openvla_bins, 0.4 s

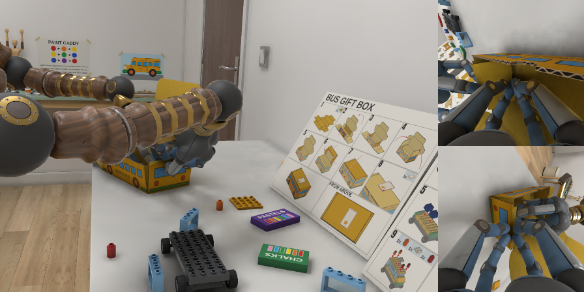R -117 34 1070, -44 44 78, 26 -77 58, 15, tips 0 -17 177, 18 2 177, 1 17 176, -15 0 176. L -156 70 1126, 46 82 -35, -85 52 12, 0, tips 0 11 181, 5 -1 177, -7 -7 178, -13 5 180. Base. Camera 371, 6 -97 -23

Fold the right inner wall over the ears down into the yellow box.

129 126 127 129 128 129 22 128 128 128 127 128 128 128 128 127 128 128 128 128 126 129 128 128 128 0 128 133 130 135 128 132 127 121 132 121 130 132 128 128 128
